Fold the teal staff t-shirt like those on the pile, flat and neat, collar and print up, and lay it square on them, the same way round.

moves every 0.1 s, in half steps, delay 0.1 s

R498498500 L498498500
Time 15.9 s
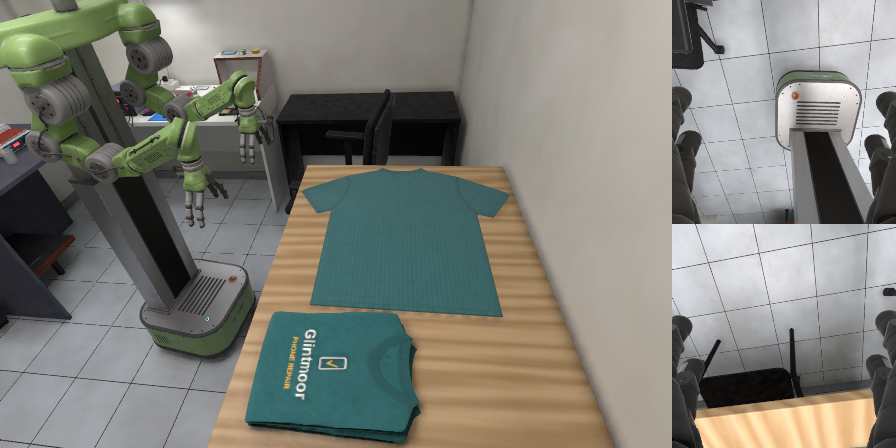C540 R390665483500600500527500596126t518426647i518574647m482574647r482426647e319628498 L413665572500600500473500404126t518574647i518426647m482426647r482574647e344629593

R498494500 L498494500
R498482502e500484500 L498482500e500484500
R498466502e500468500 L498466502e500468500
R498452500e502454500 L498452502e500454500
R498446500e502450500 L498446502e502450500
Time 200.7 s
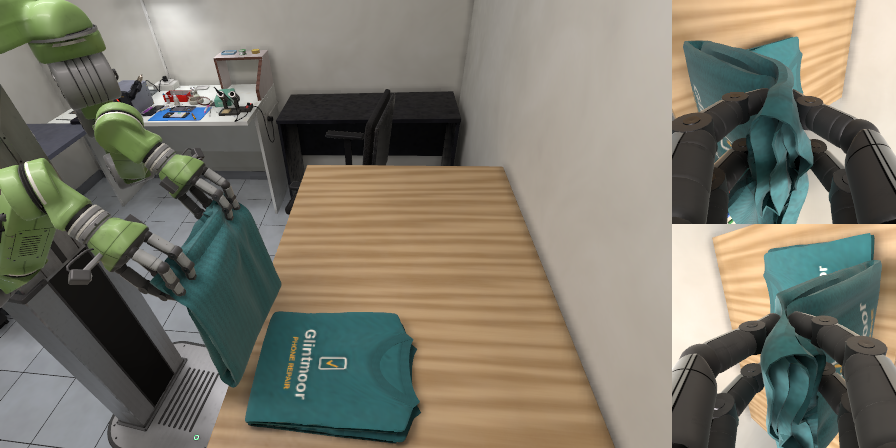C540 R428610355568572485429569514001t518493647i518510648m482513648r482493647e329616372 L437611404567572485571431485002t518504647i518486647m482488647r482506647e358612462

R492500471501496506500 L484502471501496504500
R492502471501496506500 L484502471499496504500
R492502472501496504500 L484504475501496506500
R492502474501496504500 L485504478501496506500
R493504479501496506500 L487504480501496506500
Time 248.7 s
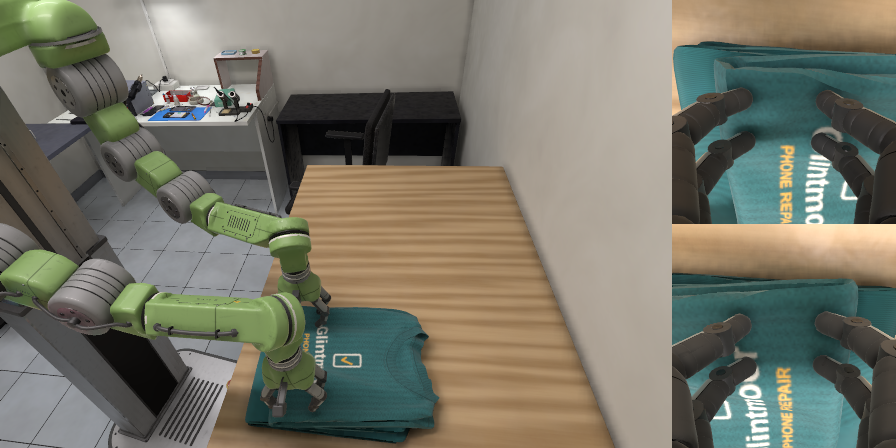C540 R471677338500600500400500504045t518470646i518530647m482531647r482470647e395608350 L472677386499600501600501496045t518530647i518470647m482470647r482530647e407614427

R496516501 L496518501
R498514502 L498514502
R498512502 L498512502
R498510500 L498512502
R496510499 L498512502t501501499
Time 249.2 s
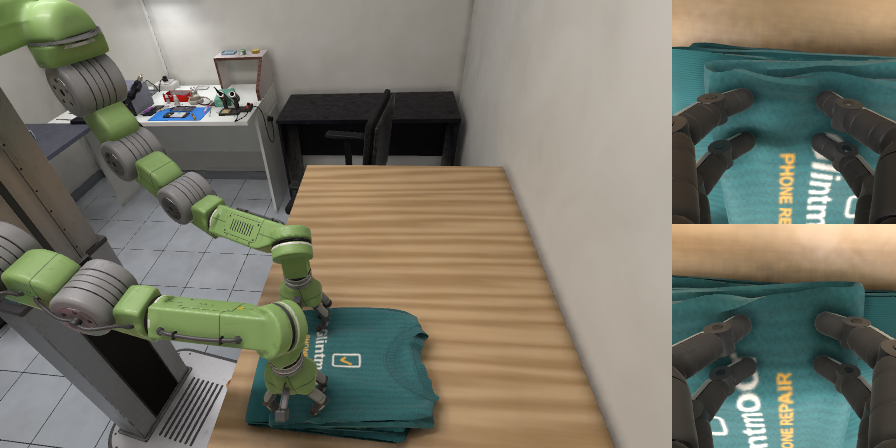C540 R471681338500600500400500504044t518470646i518530647m482531647r482470646e395609350 L472681386500600500600500496044t518530647i518470646m482470646r482530647e407615427

R498512500t500500501i500501500 L498512502
L498512502i500499501
hold
Rm500499500 Lt500501501r500501500
Li500499501m500499501
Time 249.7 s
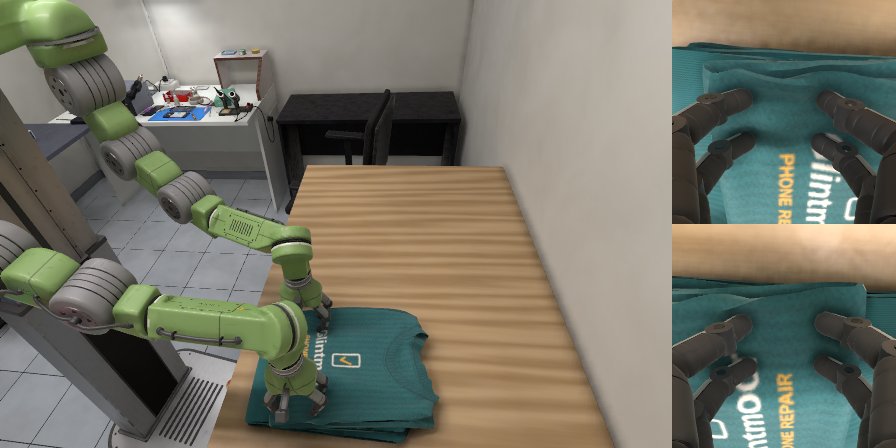C540 R471681338500600500400500504044t518470647i518530647m482531647r482470647e396608350 L472681386500600500600500496044t519530646i518470647m482469647r482530647e407615427

Rt500499500
Rr500499501 Li500499501
Ri500501501
Lm500499500
Rm500498500 Lr500502501
Rt500498501
R496510501r500498501
Rt500498500i500502500r500498500
hold
Lt499502501
Ri500502501 Li500498500
Rm500498500
Lt500502501r500503500
Rr500498501
Li500499501
Ri500503501
hold
Rt500499501 Lt501503500
R498506500 L498508502r500502501
R496504499 L496506501
R494504501 L493506503
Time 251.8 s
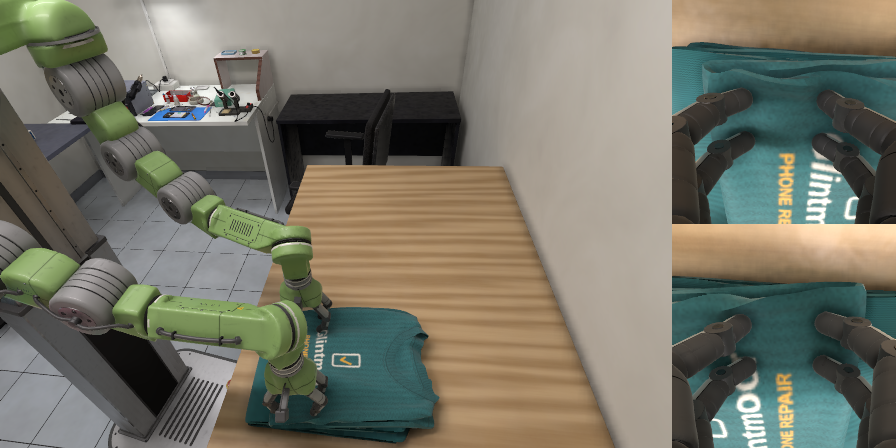C540 R471681338500600500400500504045t518469647i518530647m482530647r482469647e395608350 L472681385500600500600500496045t519531647i518470646m482469647r482531647e407615427

R491504503 L491506505
R488504502i500503501 L491506505i500498501
R485506504500502502500t500499500r500499500 L489506504500502500500t500501501
R485506504 L487506506i500497501
R485504504m500501500 L487506506
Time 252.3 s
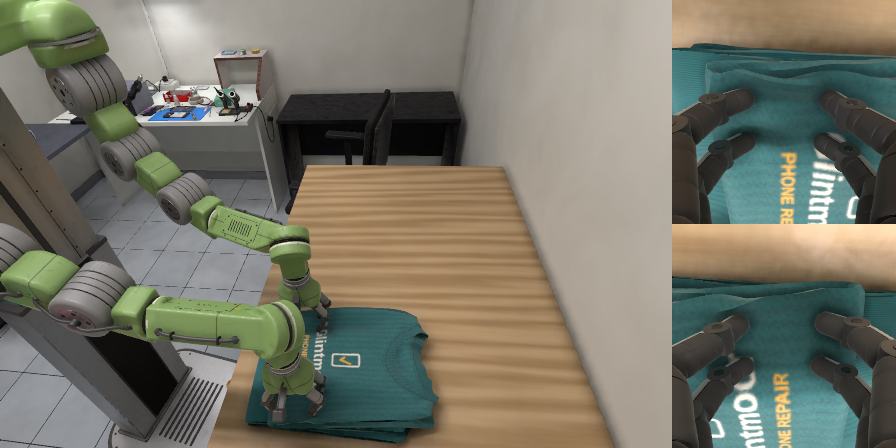C540 R470681338500600500400500505046t518468647i518530647m482528646r482467647e393610351 L471681386501600500600499495046t519533647i518471647m482471646r482533647e405616428

R483504504t500501499m500502500r500502499 L487506506t500499500i500496501r500499500
R483506504500502500500t500502499 L485506506500500502500t500498500i500495501r500498500
R483504505m500503500 L485506506t500497499
R483504505t500502500r500502500 L485506506t500497499i500494501m500497501r500497500
Rt500502500i500504500m500503501r500502500 Lt500497499
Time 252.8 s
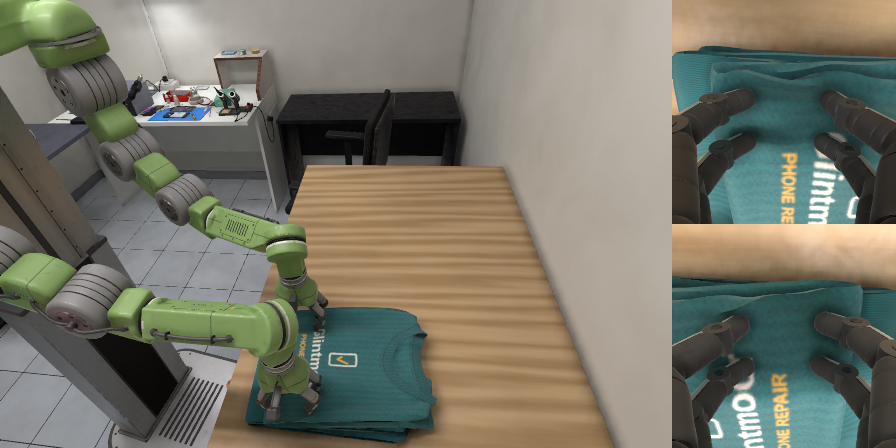C540 R467681339501600500400501506045t518469646i518530647m482529646r482468646e390612351 L469681386501600500600499494044t518532647i518471647m482470646r482532647e404617429

Rm500503501r500503500 Lt500497499r500497499
Rm500503501 Li500494501
Li500494501
Ri500504501m500503501 L491506503
Li500494501m500497500
Lt500499500i500493501
hold
L493506503
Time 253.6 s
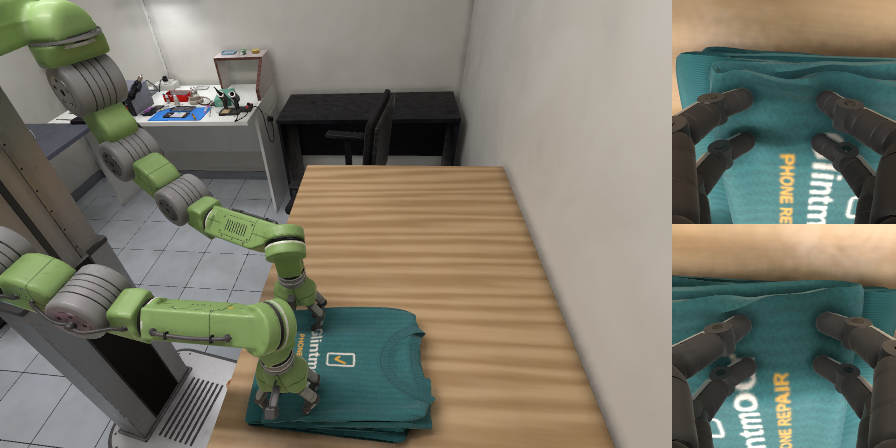C540 R467681339501600500400501506045t518470646i518531647m482530647r482470646e390612351 L469681386501600500600499494045t518530646i518469647m482469647r482530646e403617429

Rt500501500 Lt500499501r500499500
hold
hold
Ri500503500m500503500
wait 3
Rr500502501 Li500495501
Ri500502501 Lm500498501r500500501
Lt500500499
hold
Rm500502501
Lm500498500
Rr500501499
hold
Rt500501501
Lr500500499
Rm500502500
hold
Rt500500499 Lt500500501
hold
Li500496501
hold
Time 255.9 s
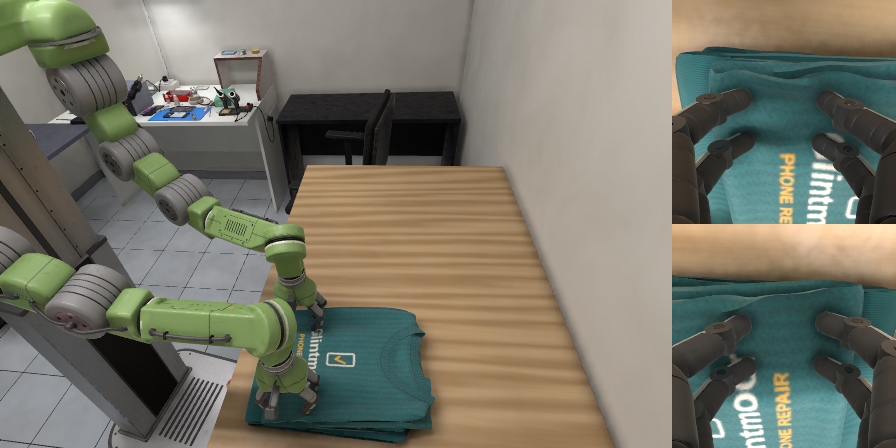C540 R467681339501600500400501506045t518469647i518530646m482530646r482469647e390612351 L469681386501600500600499494045t518531646i518469647m482470647r482530647e403617429

hold
Lr500499501
Rt500501500
hold
Ri500502500
hold
hold
Li500495501
Lt500500499
Lr500500499
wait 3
Ri500503501m500502501
Lt500500501
hold
Lr500499501
R490504500 L491506505
R488504502 L489506504500502502500
R485504504500502502500 L485506504
R483504504 L485506506
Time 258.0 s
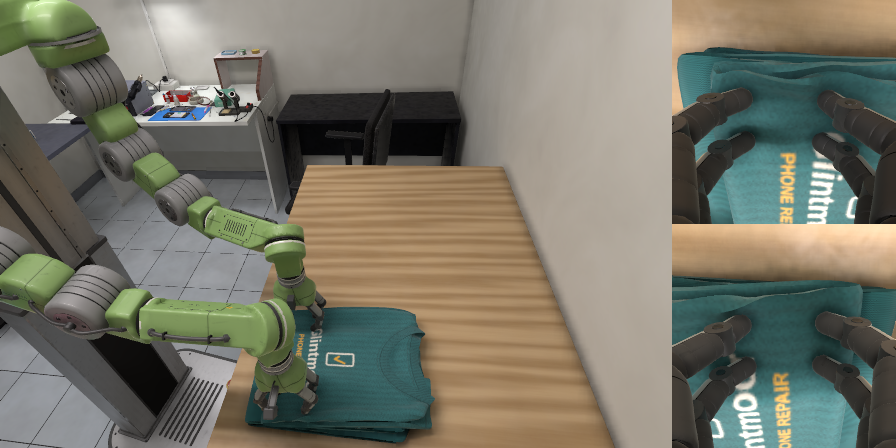C540 R466681339500600500400500507045t518469647i518530647m482530647r482469647e389613352 L468681387500600500600500494046t518531647i518469647m482470647r482531647e403617429

R483504504 L485506506
R483504504m500503500 L485506506502502500500
R483504504 L485508506t501499500
R485504504500502500500 L485506506
R485506504i500502500 L485506506500500502500r500499499
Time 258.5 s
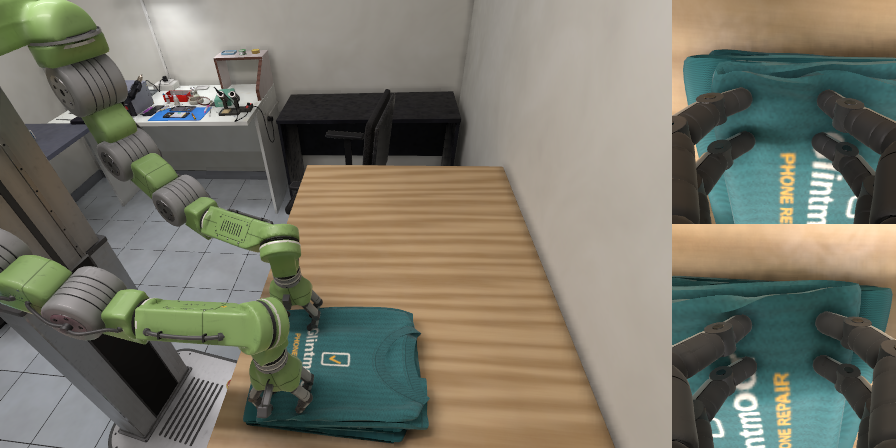C540 R463681340501600500400501507045t518470647i518531647m482531647r482470646e387615352 L466681387501600500600499493046t519531647i518469647m482470647r482531647e401618430

R485504504 L487506506t500499499
R485504504 L489506504r500498499
R490504502 Li500496501
Lr500499500
L493506503
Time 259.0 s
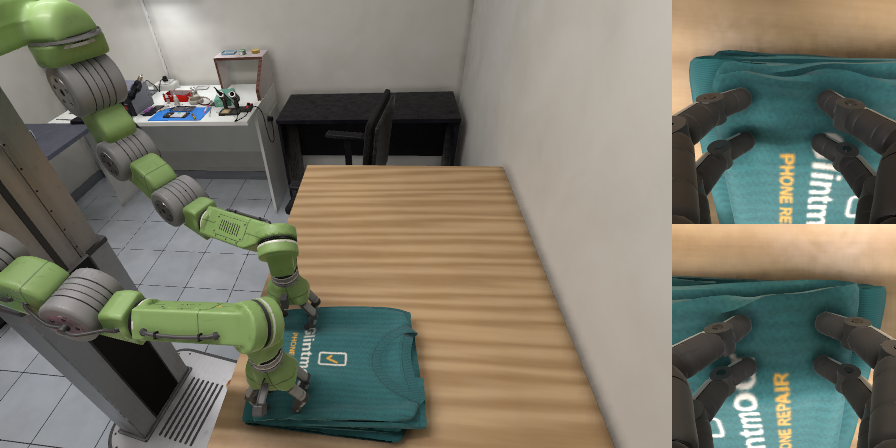C540 R462681340501600500400501507045t518470647i518530646m482531646r482470646e385615352 L465681387501600500600499492045t519531646i518469647m482469647r482530646e400619430

Li500496500
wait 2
Lt499499501
hold
Rm500502501 Li500497501
Lm500498501
Ri500503501 L493506503r500499501
hold
Rm500502500r500501500
Rr500500501 Li500497501r500499500
Ri500503500r500500501 Lt501499500
Rr500500499
Rr500500499 Lt501499499
Li500497501
Rt500502500i500501500m500499500r500501500 Lt500497499i500499501m500501500r500497499
R496492501t500505500i500496500m500495500r500507500 L495494503t500495500i500504500m500505500r500494500
R498476500r500510500 L498478502i500505500m500505500
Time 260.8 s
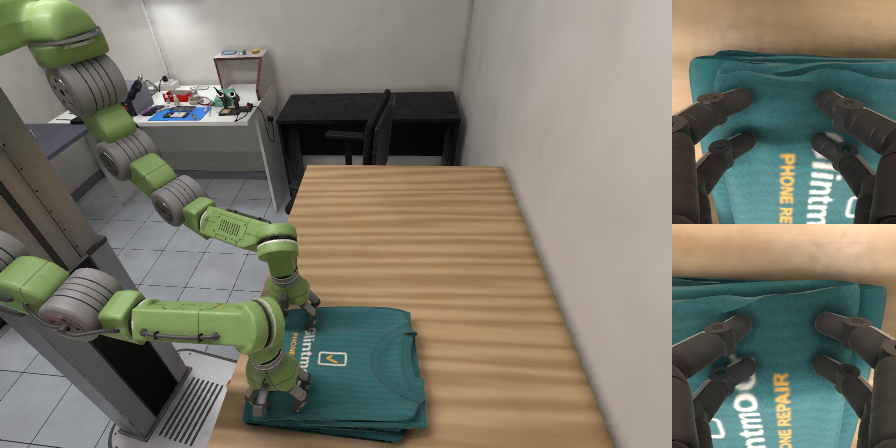C540 R462681340500600500400500508043t518471647i518530646m482529646r482470646e385615352 L465680388500600500600500493042t519529646i518470647m482471647r482529647e400619430

R500468500t500505500i500496500m500495500r500504500 L500470502t500496500i500505500m500505500r500495500
R500466500500502498500t500505500i500496500m500495500r500504500 L500468502500500498500t500496500i500505500m500506500r500495500
R488472502499500492500i500496500m500495500r500502500 L490474502500502490500t500495500i500505500
R477476505498500484500t500503500i500496500 L477476503496502483500t500492498i500513496m500513496r500487496
R465480507497500479500t500503499m500496499r500503499 L467480505497500479500t500480492i500529488m500529487r500471487
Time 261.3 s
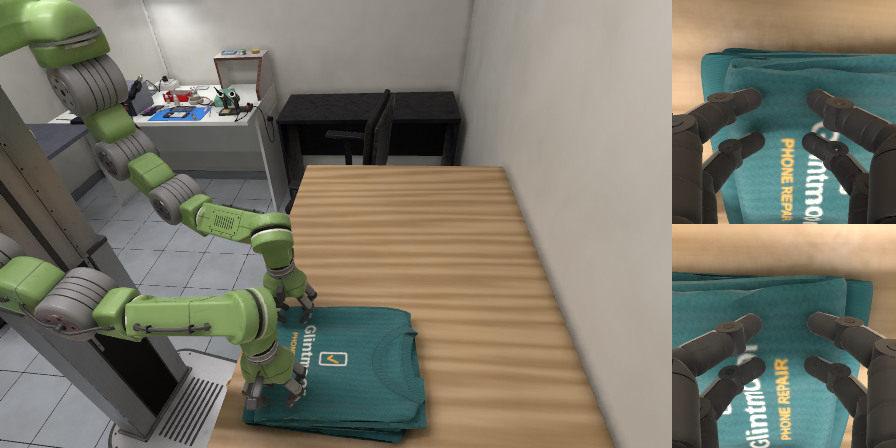C540 R461673340506600499401506508029t518478647i518524646m482522646r482478646e380617353 L464674388507600499599493492026t519521646i518479646m482480646r482520646e396619432

R459484506495502477500t500514495i500481494m500481493r500519494 L463484506497500477500t500500501i500500501m500499500r500501500
R463492504497502479500t500501500i500498500m500500501r500501500 L465492505497500479500
R469498503497500481500t500497501i500501501m500503501 L469496503497500481500i500485506
R475502504496500483500r500491503 L475502504496500483500
R477504505496500483500 L479504505496500483500r500502501
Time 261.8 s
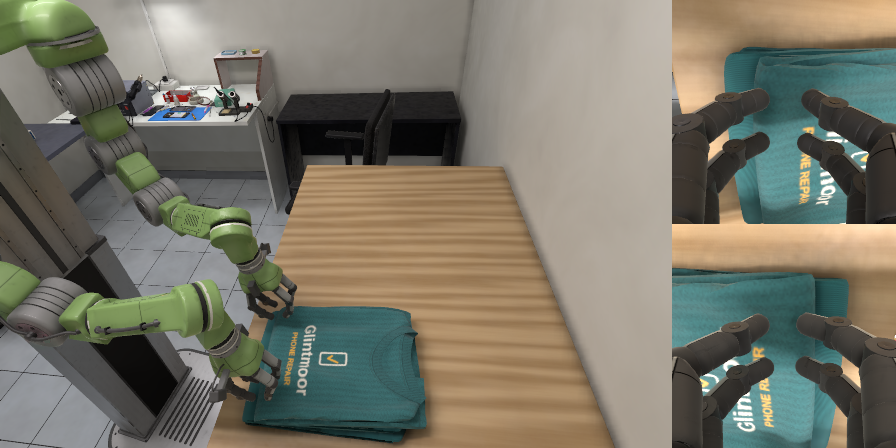C540 R452671341525597496404525508023t518480646i518519646m482519646r482481646e362625356 L456671389525597496596475492024t519520647i518480647m482480646r482520646e382626439

R477506505498500484500r500498501 L477508503498500484500i500499500
R475508504498500486500 L477508503498500486500
R481506503498500490500 L483506504498500490500
hold
hold
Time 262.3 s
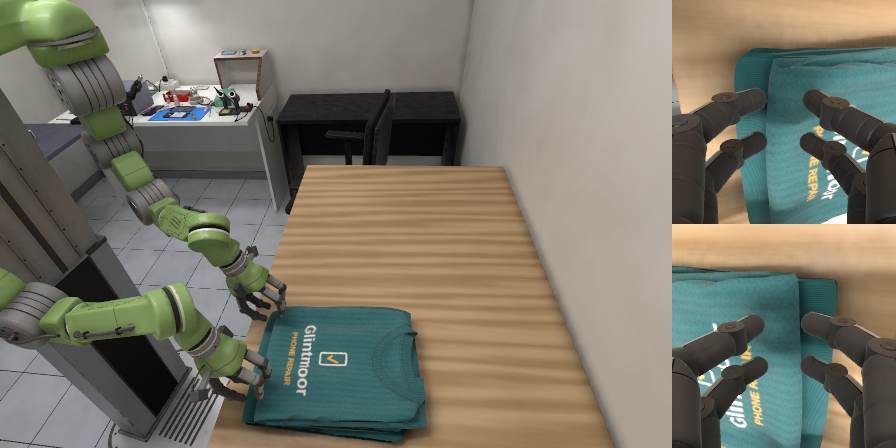C540 R448672342535593494407536508025t518479646i518521646m482521646r482479647e351629357 L452673389535593494593464493025t519521647i518479647m482479646r482521647e374629444

hold
L500500500
hold
R498500502 L496500501
R498506502 L498506502
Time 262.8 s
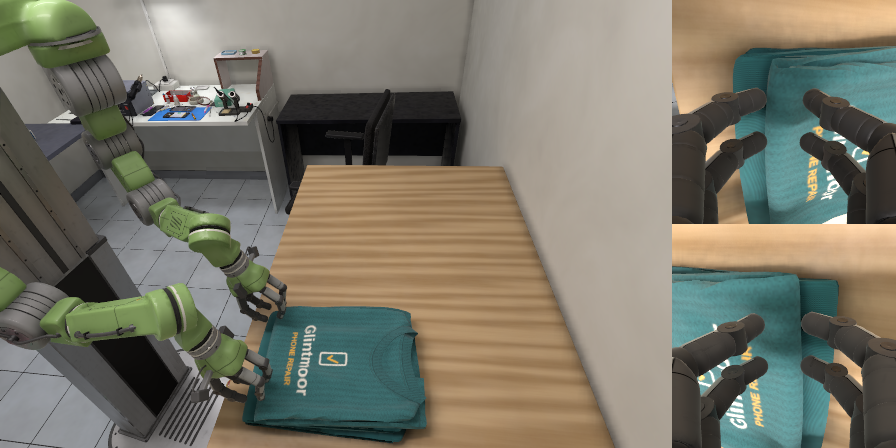C540 R449673342535593494407535508025t518479646i518521646m482521646r482479647e351629357 L452673389535593494593465493025t519521647i518479647m482479646r482521647e374629444

R500512500502500498500 L500514500502500500500
R502518500 L502518500
R502518500502498500500 L502520500502500498500
R502518500502498500500 L502518500502500498500
R502518500 L502518500
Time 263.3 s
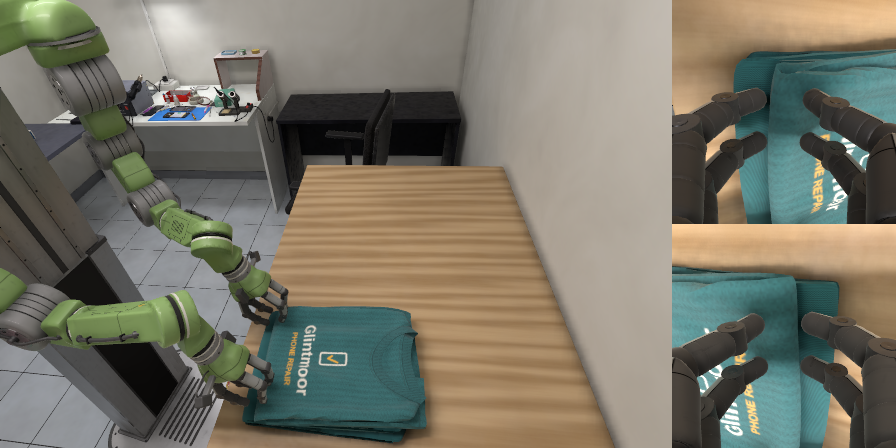C540 R449677342535594496407535507025t518479646i518521646m482521646r482479647e352629357 L453678389536593496593464492025t519521647i518479647m482479646r482521647e375629444

R500518500502500498500 L502516500
R500516500 L502514500
R500512500 L500514500502500500500
R502510500 L500512502
R502508500 L500508500
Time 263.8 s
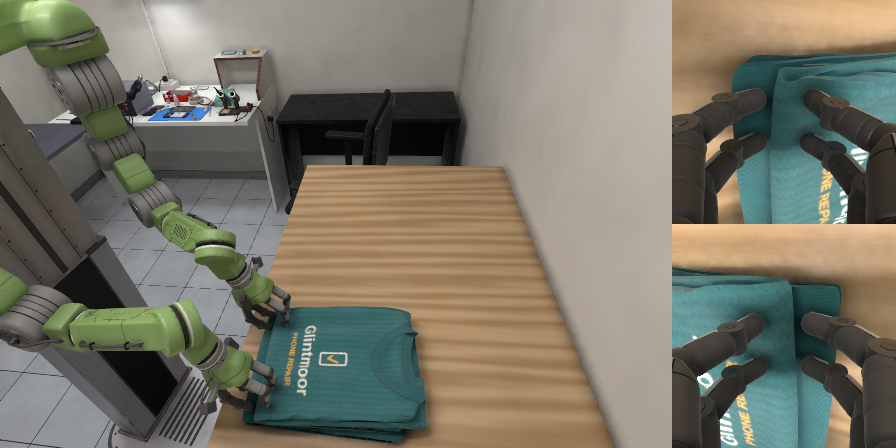C540 R450682342536593497407536508025t518479646i518521646m482521646r482479647e352630357 L454682389535594497593465492025t519521647i518480646m482479646r482521647e375630443

R500506500 L500508500
R498504502 L500506502
Lt499500499m500499501
Li500498501
hold
Ri500502501 Lt500501500
Lm500498501
Li500498501
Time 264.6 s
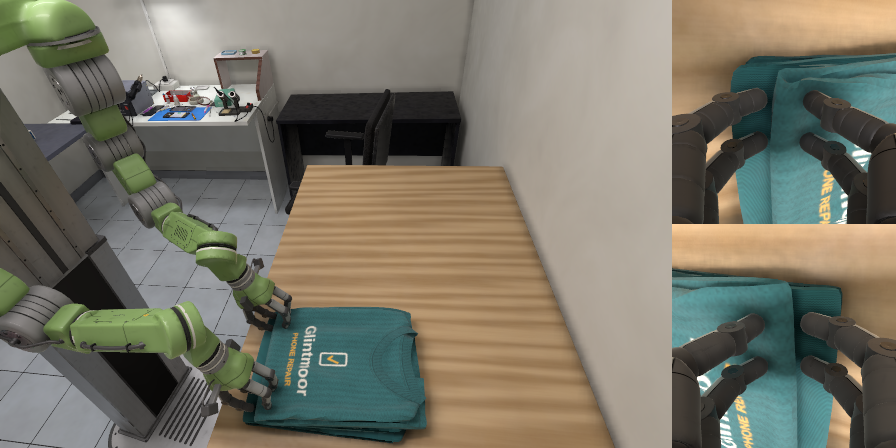C540 R450683342536593497407536508025t518479646i518520646m482520646r482479647e352630357 L454682389535593497593464492025t518521646i518480647m482480646r482521647e375630443

Rt500503500i500498500m500498500r500503500 Lt500498501i500502501m500502501r500496500
R502500500t500504500i500496500m500496500r500505500 L500502500t500496500i500505500m500504500r500495500
Rt500504500i500495500 L502502500t500495500m500505500r500495500
R504498501t500504500i500495500m500496500r500505500 L504500501t500495500i500506500m500505500r500494500
R504498501t500505500i500495500m500496500r500505500 L504500501t500495500i500505500m500505500r500494500
R504498501i500495500r500506500 L504500501t500495500i500505500m500505500r500494500
R504498501t500505500i500495500m500496501r500506500 L504500503t500494500i500506500m500505500r500493500
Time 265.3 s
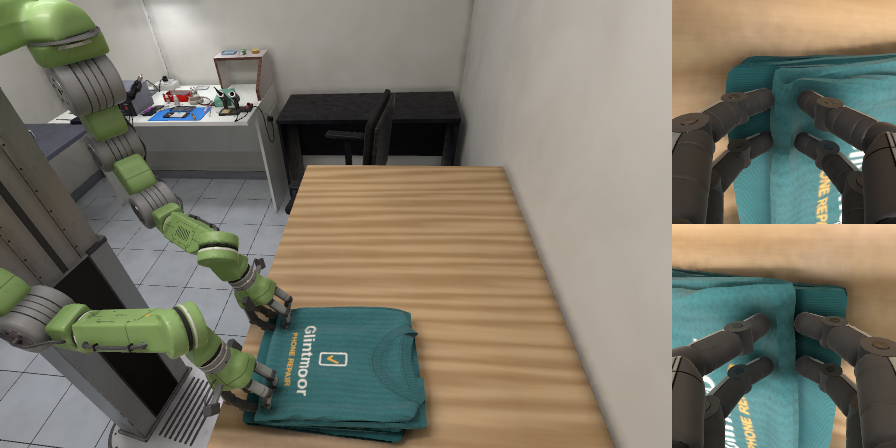C540 R451682342536593497407536508014t518485647i518515647m482516646r482485647e353630357 L455682389535593497593465492013t518515647i518486647m482485647r482515647e376630443

R504498501t500505500i500494500m500496501r500506500 L504500503t500494499i500506499m500506499r500493499
R504500501t500506499i500494499m500495500r500507499 L504500501t500494499i500507499m500507499r500492499
R506500501t500506499i500493499m500493499r500508499 L504502501t500493499i500508499m500503499r500496498
Rt500506499i500492499m500492499r500508499 L506502501i500503499
R504502501t500506500m500497499r500508499 Lt500497499i500506498m500506498r500494498
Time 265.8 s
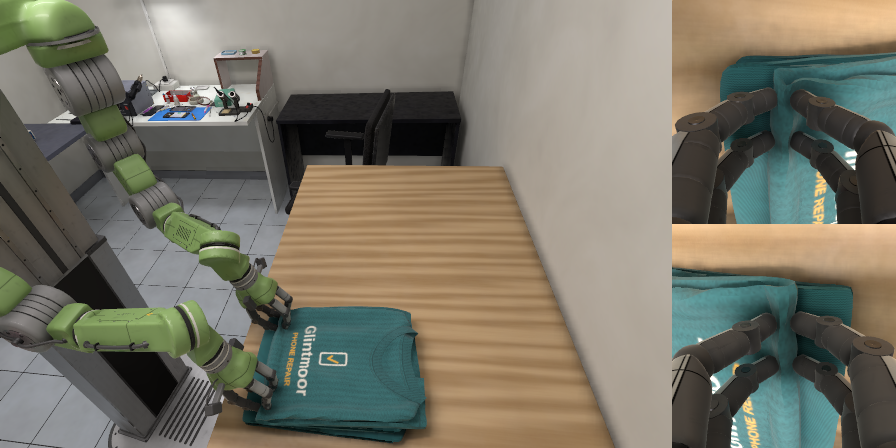C540 R452682342536593497407536508006t518490647i518512648m482514648r482489648e354630357 L456682389535593497593464492007t518511648i518488648m482485648r482512648e377630442

Rt500501500i500494499r500502499 L504502501t500493496i500513494m500514495r500487495
R502502500t500506497i500489495m500489496r500509496 Lt500489494i500520491m500520492r500481492
Rt500511495i500482492m500482493r500516493 Lt500487494i500522490m500521491r500480491
Rt500514493i500478489m500478490r500520490 Li500520491
hold
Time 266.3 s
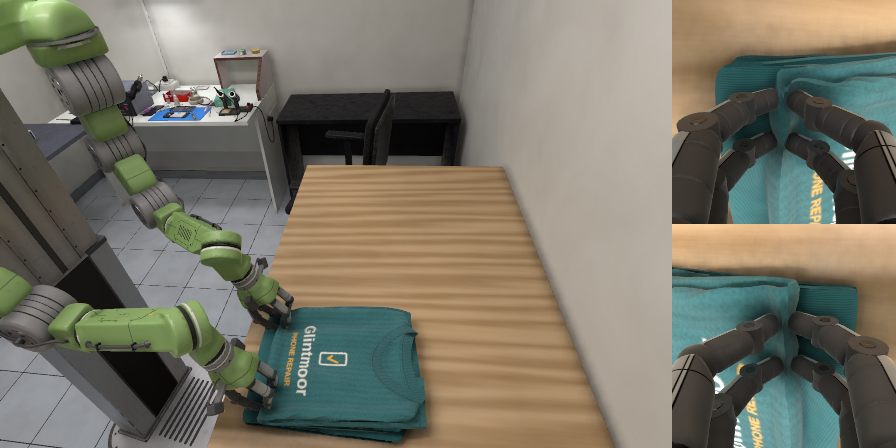C540 R453682341536593497407536508003t518492647i518511648m482512648r482493647e355630357 L457682389535593497593464492002t518509646i518491647m482488647r482508646e377630442

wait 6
R500498500 L500498502
R498494502 L500494502
R498490502r500519491 L498492502r500483492
R496488501 L497490504
R494488501 L495490503
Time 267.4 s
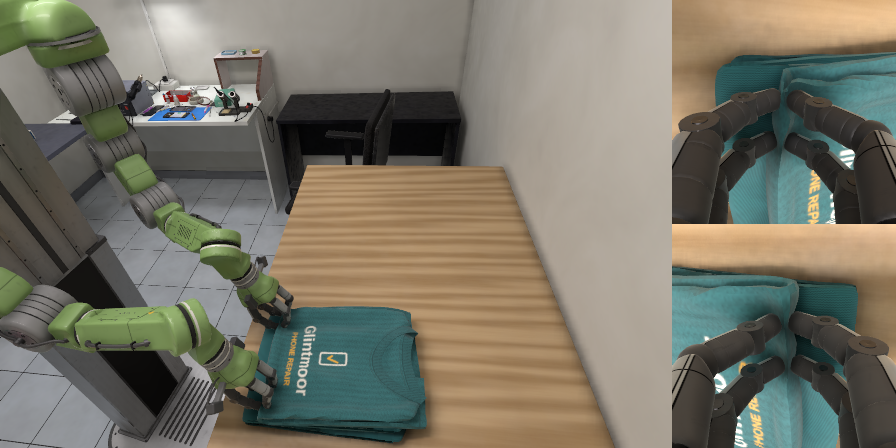C540 R453680342536593497407536508003t518492647i518511648m482512648r482493647e355630357 L457680389535594497593465492002t518509646i518491647m482488647r482508646e377629442

R491490503500502500500 L493490503
R489490504 L491492503
R489492504 L489494504500502500500
R485494504 L487494506
R483496505500502500500 L485494506
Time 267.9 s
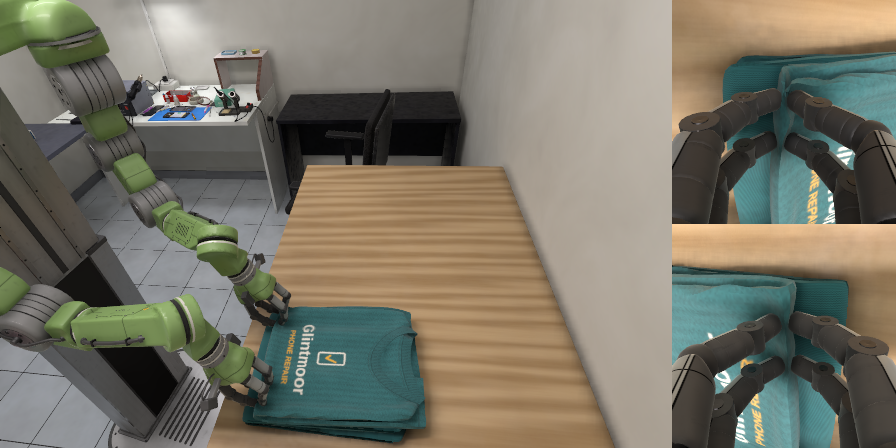C540 R450678342536593497407536509003t518492647i518511648m482512648r482493647e352630357 L455678390535594497593465491002t518509646i518491647m482488647r482508646e376629443

R483498505 L487496504500502500500
R485498506 L489498504
R489502504 L491502503
R491504503 L491506503
R494508501 L494508501
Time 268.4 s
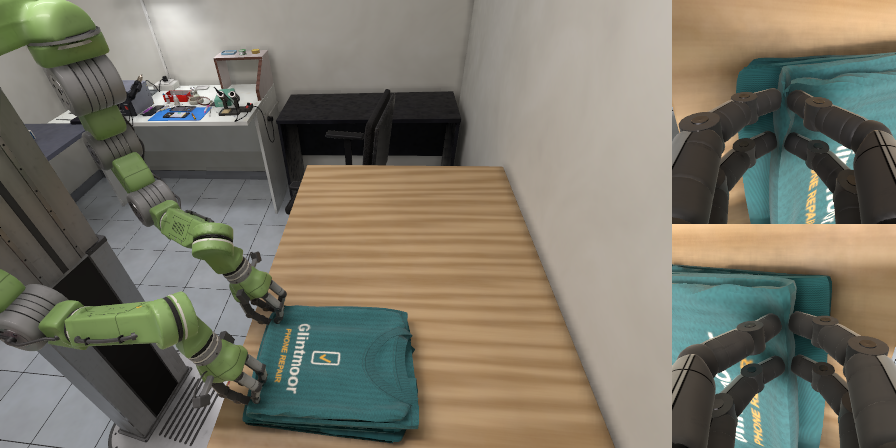C540 R447679343536593497407536510003t518492647i518511648m482512648r482493647e349630358 L452679390535594497593465490002t518509646i518491647m482488647r482508646e374630445

R494510501 L496508501
R496510501500502500500 L496510501
R496508501 L496510501
R498504502 L498506502
R498502502
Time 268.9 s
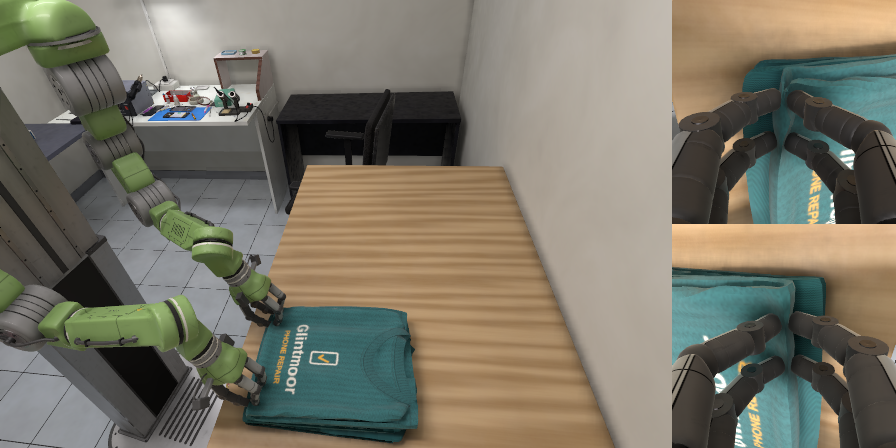C540 R447681343536593496407536510003t518492647i518511648m482512648r482493647e349631358 L452681390535594497593465490002t518509646i518491647m482488647r482508646e373630445

hold
hold
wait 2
R496496501 L496498501
R496492501 L496496501
R494492501 L493494503
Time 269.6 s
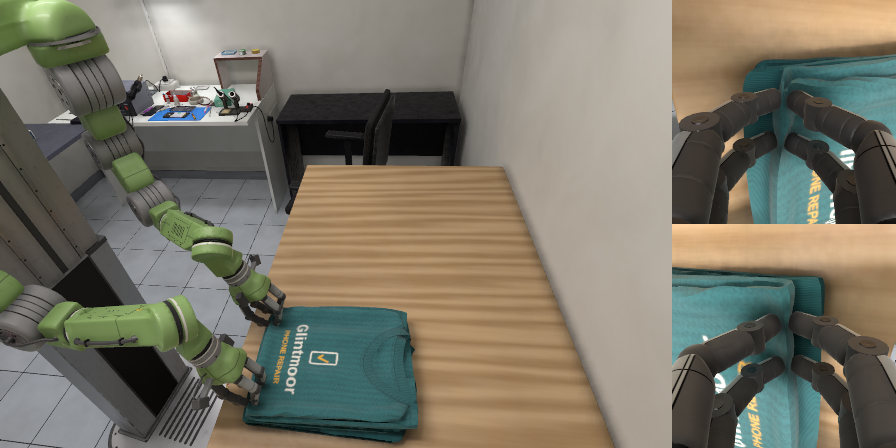C540 R446680343536593496407536510003t518492647i518511648m482512648r482493647e348631358 L452681390535594497593465490002t518509646i518491647m482488647r482508646e373630445

R492492501 L491492503
R490492500 L490492502
R490492502 L488492502
R486496502 L486494502
R484496502 L484498502
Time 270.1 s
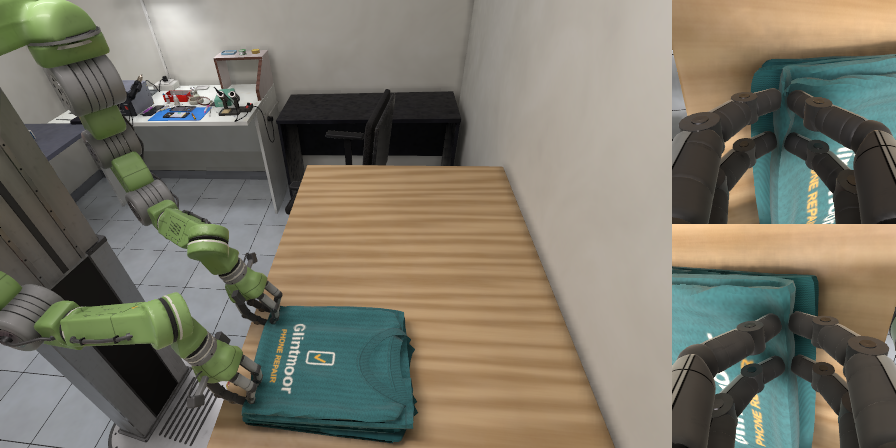C540 R444679344536593496407536510003t518492647i518511648m482512648r482493647e346631358 L449679391535594497593465490002t518509646i518491647m482488647r482508646e372630446

R486496502 L484498502
R488498502 L486498502
R490502502 L490502502
R491504503 L491506503
R494508501 L494508501
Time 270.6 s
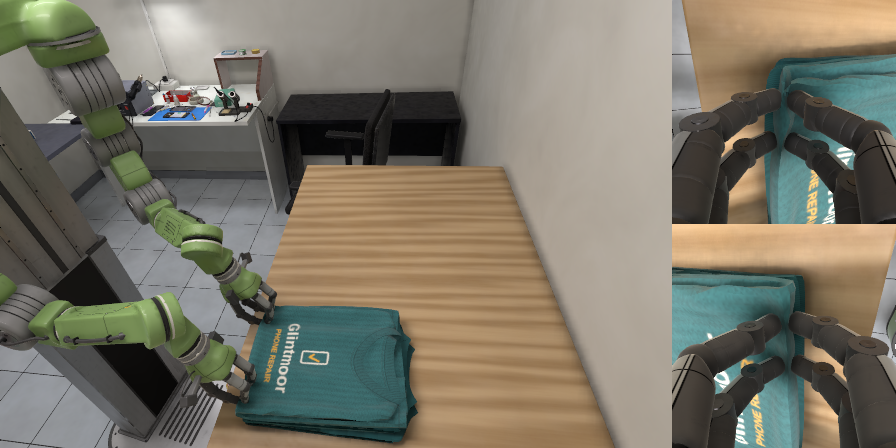C540 R441679344536593496407536510003t518492647i518511648m482512648r482493647e343631359 L446680391535594497593465490002t518509646i518491647m482488647r482508646e370630448

R496508501 L496506501
L498504502
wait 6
Rt500506497i500487493m500487494r500510495 Lt501495497i500510495m500512495r500491496
Rt500493499i500503497m500502497r500493498 Lt501507499i500494498m500497498r500506499
Rt500484500i500514499m500513499r500482500 Lt500516500i500484500m500487499r500517501
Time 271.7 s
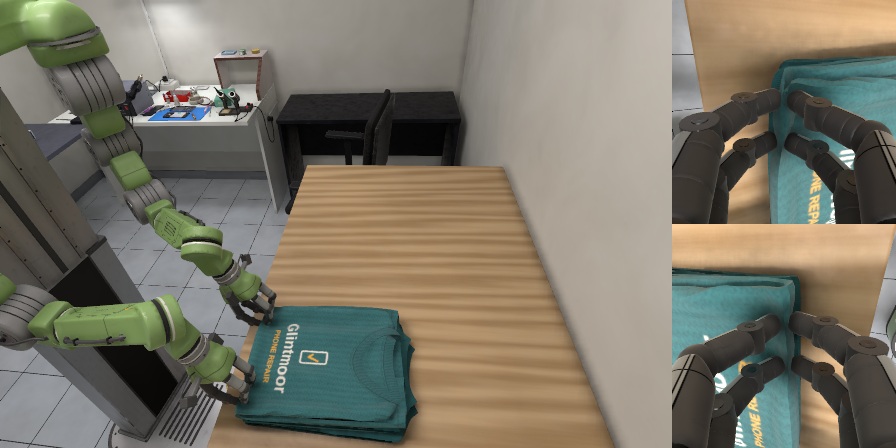C540 R441681344536593496407536510003t518491647i518510648m482512648r482493647e343631359 L446681391535594497593465490002t518510646i518491647m482488647r482508646e370631448

Rt501483500i500517499m500515499r500481500 Lt500517500i500482500m500485499r500519500
Rm500514501r500484501 Li500484501m500486500r500517501
Ri500507500m500506500r500493500 Lt500504500i500493500m500494500r500507500
Rt500499500i500502500r500498500 Li500498500m500499500r500501500
Li500502500m500502500r500498500
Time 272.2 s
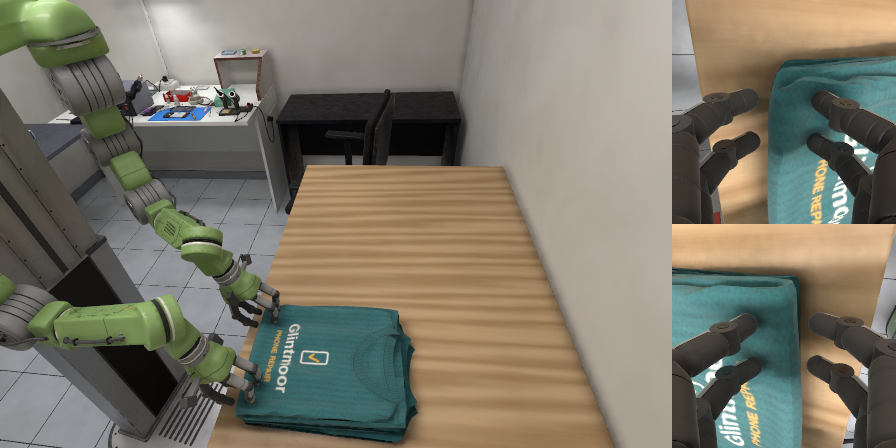C540 R441681344536593496407536510037t519473646i518526646m482526646r482473647e343631359 L446681391535594497593465490037t518526646i518473646m482473646r482527646e370631448

Lt500494499i500511498m500510498r500490498
Lt500488497i500518495m500517495r500482495
Lt500488497i500517495m500517495r500483495
Lt500493499i500509498m500509498r500491498
Li500501501m500501501r500499501
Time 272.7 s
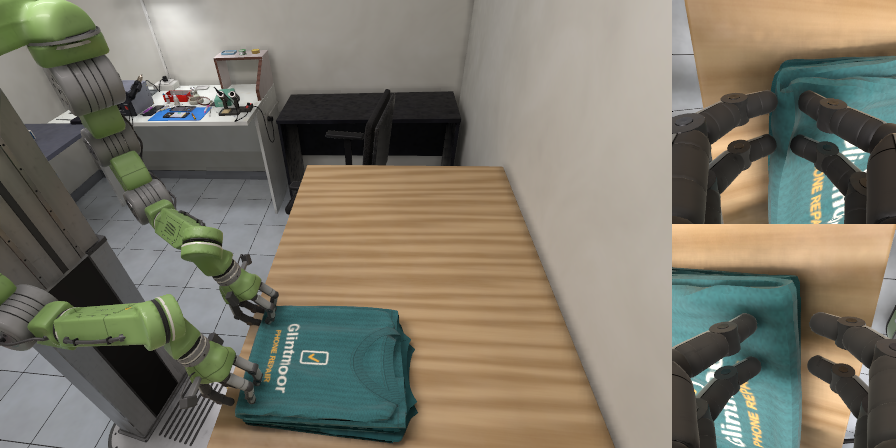C540 R441681344536593496407536510037t519474646i518526646m482526646r482473647e343631359 L446681391535594497593465490010t518515644i518489643m482489642r482512643e370631448

Lt500500501i500498502m500498502r500502502
Li500498502m500498502
Lt500501501m500498502r500502501
Li500498501m500498501r500502501
Lt500501501m500498501
hold
Lr500501501
Li500495501m500496501
Li500488501m500488501
Li500488501
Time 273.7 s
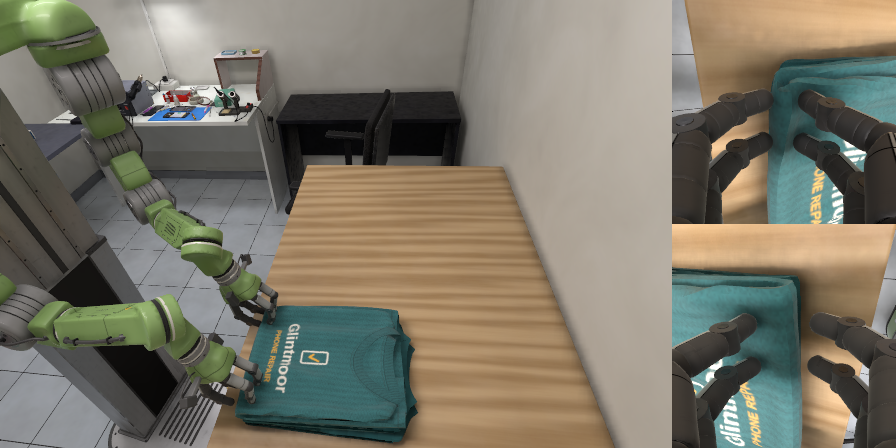C540 R441681344536593496407536510037t519474646i518526646m482526646r482473647e343631359 L446681391535594497593465490020t518517646i518481646m482481646r482516646e370631448

Li500488500m500488500
Li500489500m500489500
hold
Lm500495500
hold
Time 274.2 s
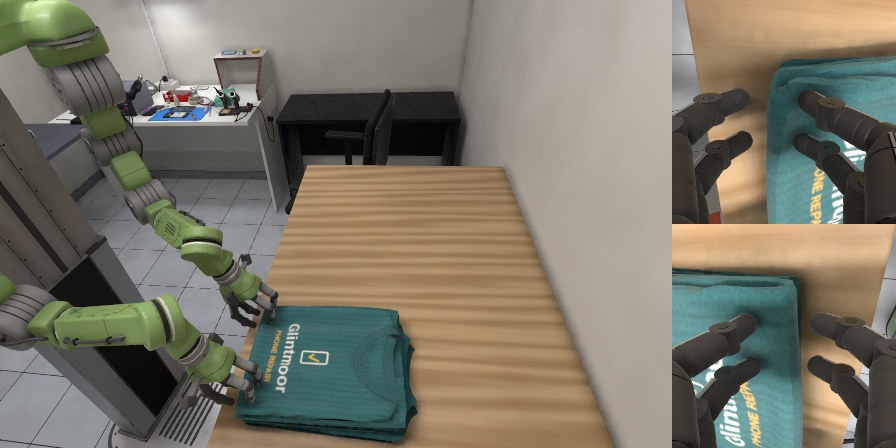C540 R441681344536593496407536510037t519474646i518526646m482526646r482473647e343631359 L446681391535594497593465490035t518517646i518466646m482466647r482516646e370631448

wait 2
R498492502t500496500i500504500m500505500r500496500 L498492502t500510500i500507500m500507500r500512500
R496484501t500493500i500507500m500507500r500494500 L496484501t500516500i500501500m500502500r500517500
R496478501t500494500r500494500 L496478501m500501500
R496476501i500504500 L498476500t500508500m500498500r500509500
R498472500 L498472500
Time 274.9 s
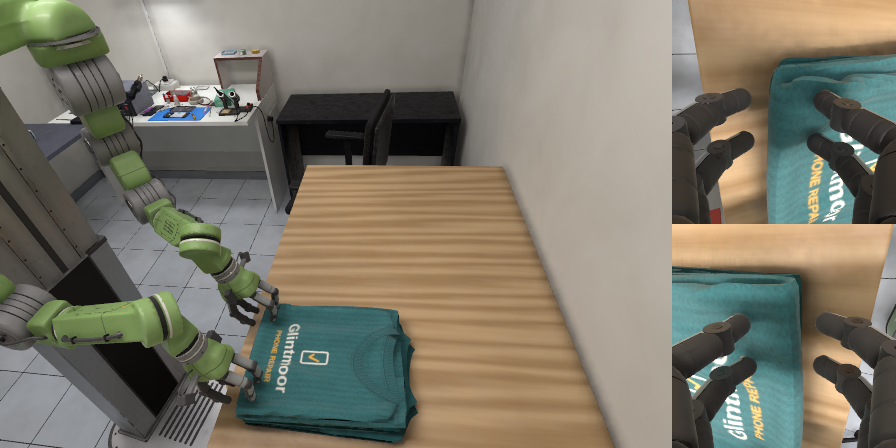C540 R441677344536593496407536510049t519467647i518532646m482532646r482468647e343630359 L445677391535594496593465490048t518532646i518468646m482468647r482531646e370630448

R500468500 L500468500
R502464500 L500464502
R504460501500500502500 L504458501
R514450500 L514452500500500502500
R524444500499500504500 L527444498
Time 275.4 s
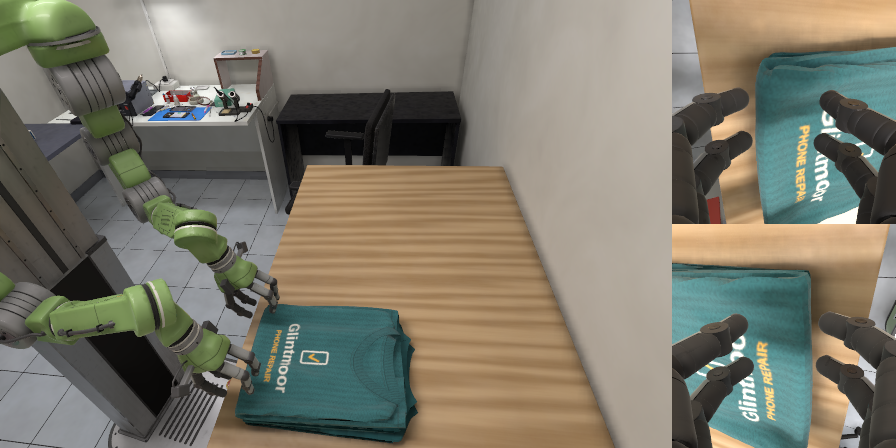C540 R441668344535594496407535510050t519467646i518533646m482533646r482467647e347628358 L446668391535594496593465490050t518533646i518467646m482467647r482532646e372627446

R537444498 L537442496501500504500
R545446495499500504500 L545446495
R548452493501500504500 L547452495499500504500
R548458493 L547460497
R550464493500500502500 L549466497500500502500
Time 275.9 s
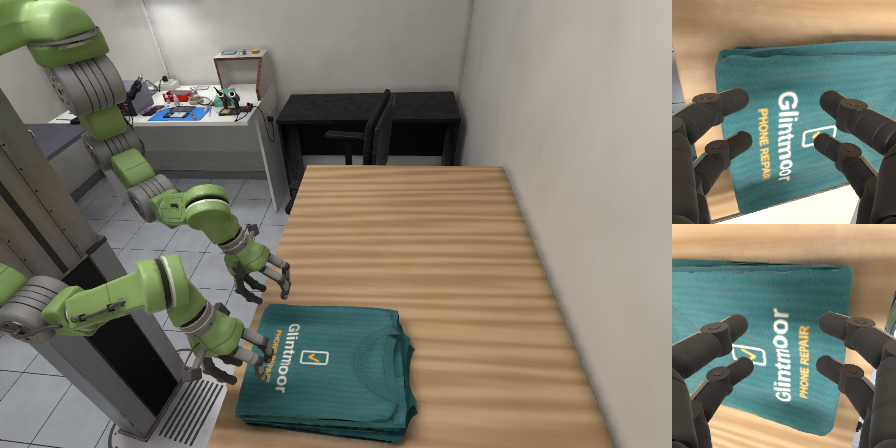C540 R453654342532595497406532511050t519467646i518533646m482533646r482467647e363621356 L458654390532595496594468490050t518533646i518467646m482467647r482532646e383621438

R550470493499498504500 L551470498502500502500
R550474493 L553474498501500504500
R552478492500500502500 L553478498
R552482492500500502500 L553482500500500502500
R550484491500500502500 L551484500
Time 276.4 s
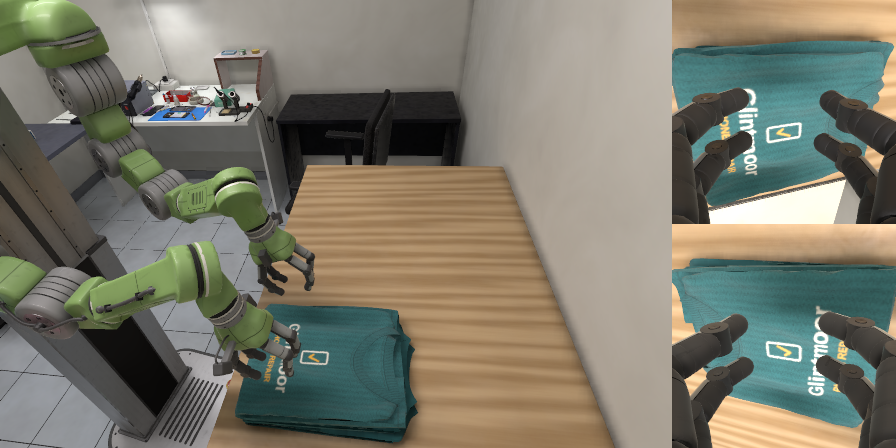C540 R467648340529596497405529510050t519467646i518533646m482533646r482467647e378613353 L472648389529596497595471490050t518533646i518467646m482467647r482532646e396614432

R546486493 L547486499500500502500
R539490494500500500500 L540492500
R523494497 L524494502
R506496499500500500500
hold
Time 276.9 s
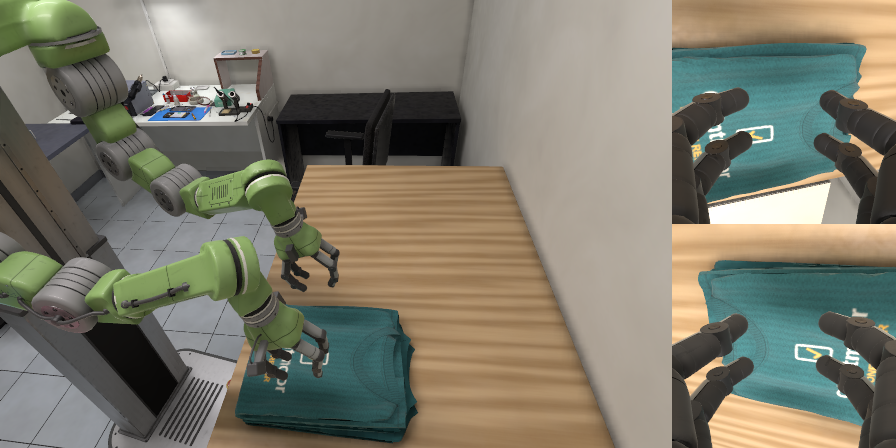C540 R477646339527596497404527510050t519467646i518533646m482533646r482467647e387608352 L483646389527596497596473490050t518533646i518467646m482467647r482532646e403610429

hold
hold
hold
R506508501500500498500t500505500i500495500m500495500r500506500 L505508497500500498500t500495500i500505500m500506500r500495500
R512518502501500496500t500511500i500489500m500489500r500511500 L509518495t500489500i500511500m500511500r500489500
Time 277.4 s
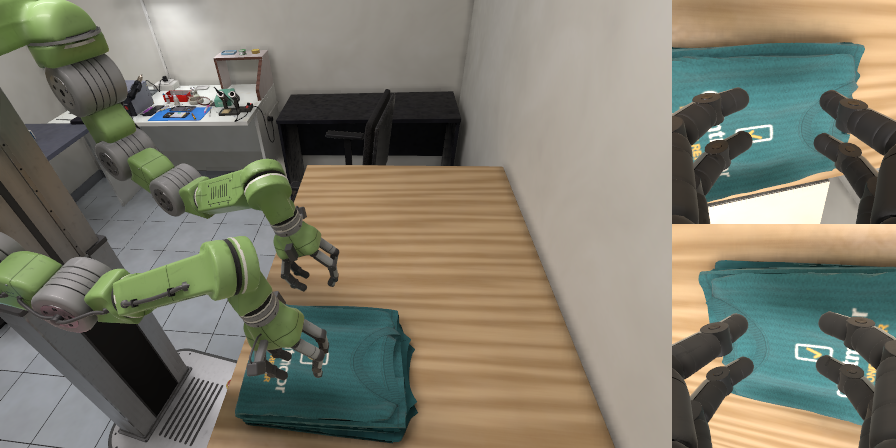C540 R477646339528596497404528510048t519468647i518532646m482532646r482468647e387609352 L483646388528596497595472490049t518532646i518467646m482468647r482532646e403611429

R514524504499500496500t500512500i500488500m500488500r500512500 L511524494499500496500t500489500i500512500m500512500r500489500
R514526504499500494500t500512500i500488500m500489500r500512500 L513524494499500494500t500489500i500512500m500512500r500489500
R514526504499500494500t500505500i500495500m500495500r500504500 L513526494499500494500t500498500i500502500m500502500r500498500
R516526502499500494500t500508497i500488496m500488496r500513496 L513528496499500494500t500492497i500512496m500513495r500488496
R516530502499500494500t500502500i500498500m500499500r500502500 L515530494499500494500t500499500i500502500m500503500r500499500
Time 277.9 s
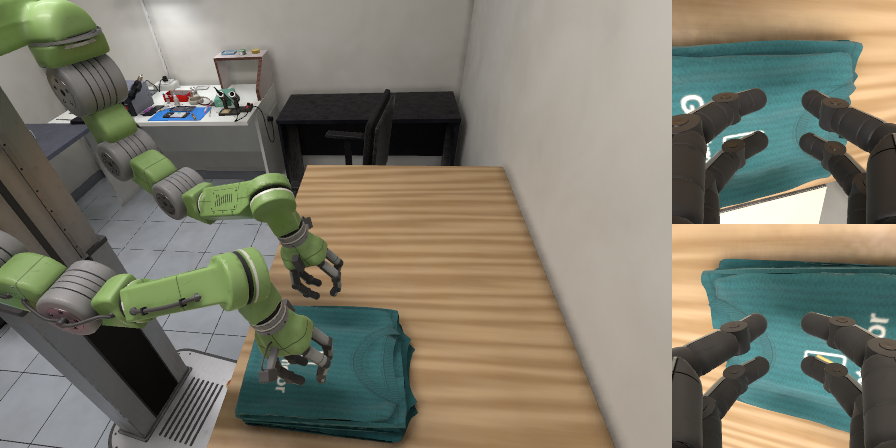C540 R481653339531595497406531510021t519482647i518519646m482520646r482481647e387611352 L486653387531595497594469490024t518520646i518480647m482480647r482520646e403614429

R516532502499500492500t500503501i500496501m500497501r500503501 L515530494499500492500t500497501i500504501m500504501r500497501
R516532502499500492500t500499501i500501501m500501501r500500501 L515532494499500492500t500499502i500501502r500500502
R516532502499500492500t500512495i500482493m500482493r500519492 L515534496499500492500i500501500m500501500
R516534502499500492500t500501500i500499500m500499500r500501500 L515534496497500491500t500488495i500518492m500519492r500482493
R514534500499500492500t500506498i500492497m500493497r500508497 L514534498497500491500t500499500i500501500m500501500r500499500
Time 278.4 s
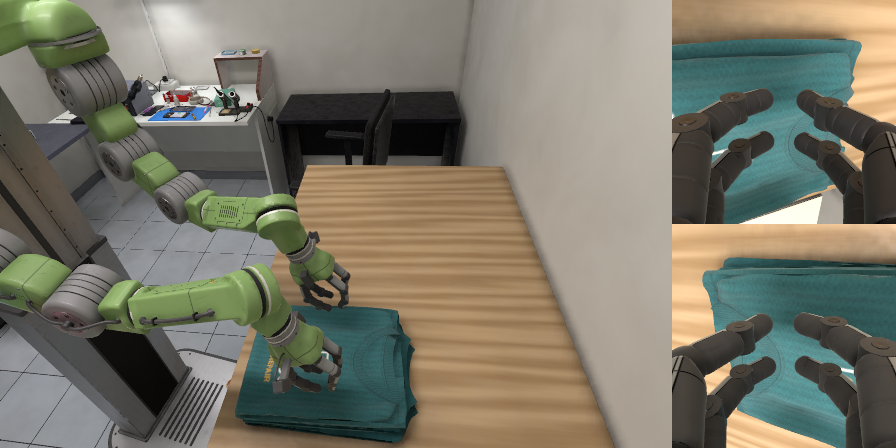C540 R487663339538593496408538509000t519491644i518506643m482508643r482494643e387614353 L492663385538592496592462490010t518514646i518487645m482488646r482513646e403617429

R514534500499500492500t500494503i500508504m500507504r500491504 L514536498499500494500m500497501r500501501
R514534500r500494502 L514536500499500494500
R514534500501500494500 L512534500499500494500t500502501
R510532500i500503501m500502501 L510532500
R504528499499500496500 L504526499
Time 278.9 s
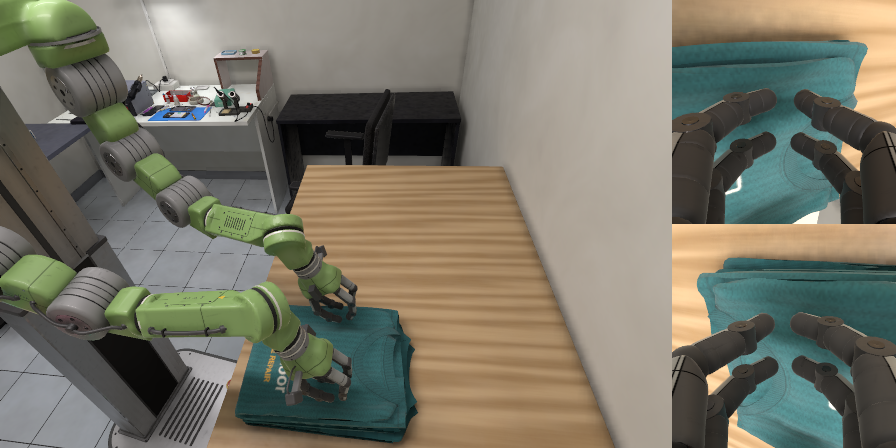C540 R491672339542591496410542510012t519486647i518514647m482514647r482486646e388616353 L496672384542591496590458491012t518515647i518486646m482486646r482514646e404619429

R500522500 L500522502500500498500
R498518502 L498516502
R498512502 L498514502498500498500
R498512502 L498510500
R498508500 L498510502
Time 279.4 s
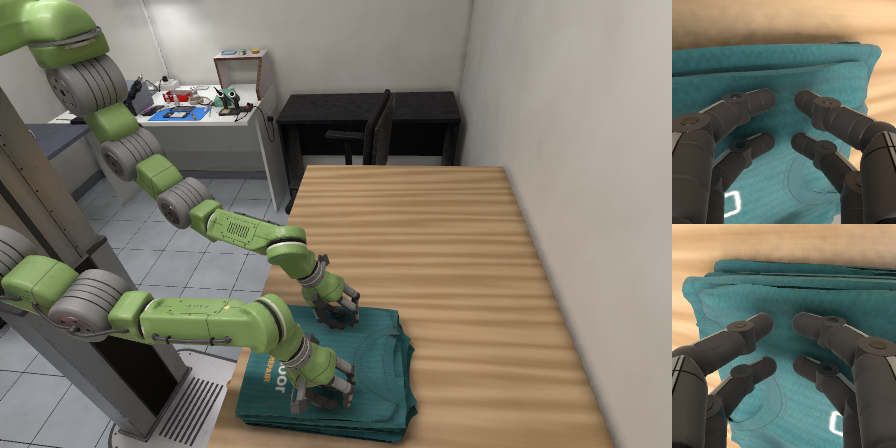C540 R492677339543590495410543509013t519485647i518514647m482514647r482486646e388617353 L496677384543590495590456491013t518515647i518486647m482486646r482514646e404620429

R498506500 L500506500
R498504500 L498506502
hold
hold
hold
